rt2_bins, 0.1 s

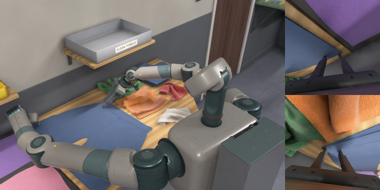R 861 -24 23, 37 54 -75, -83 56 0, 51. L 916 403 22, 57 -30 -77, 46 89 -1, 49. Base. Camera -395 611 1015, 67 -49 -56, -59 -81 0

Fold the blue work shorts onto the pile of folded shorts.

0 128 128 128 128 128 128 153 128 127 128 128 128 128 157 128 128 128
